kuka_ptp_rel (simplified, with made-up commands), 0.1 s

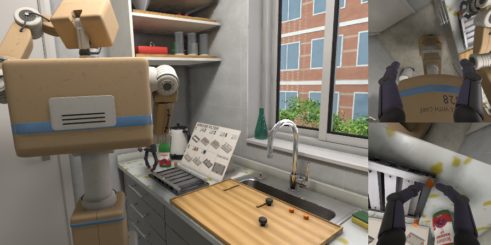R joints 28 -3 -7 64 2 -93 -31, 456 -230 60, 1 0 -100, 80 60 0, 26, tips 0 -21 146, 0 21 147. L joints 148 -6 -102 89 -70 57 -80, 284 15 504, 0 0 -100, 0 -100 0, 126, tips 0 75 146, 0 -74 147. Torso joints 660. Base. Camera -926 -156 552, 97 -19 -17, -20 -98 -4

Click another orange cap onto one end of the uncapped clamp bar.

R: GRIP(26.0)
